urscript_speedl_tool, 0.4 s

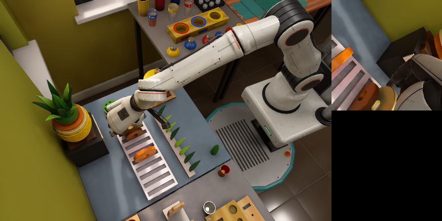R -118 897 422, 2 93 36, -86 20 -47, 64, tips 21 8 177, 22 124 178, 9 62 99, -14 57 89, -30 57 80. Base. Camera 982, 3 88 48, 100 -4 0

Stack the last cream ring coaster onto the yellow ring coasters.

speedl(in_tool([-0.003, -0.002, -0.013, 0.00, 0.00, 0.00]), a=5)
rq_move(164)
set_thumb([-0.002, -0.008, 0.000])
set_index([-0.001, 0.009, 0.002])
set_middle([0.000, 0.000, -0.013])
set_ring([0.000, 0.002, -0.013])
set_little([-0.001, 0.004, -0.009])
set_base([0.000, 0.000, 0.000])
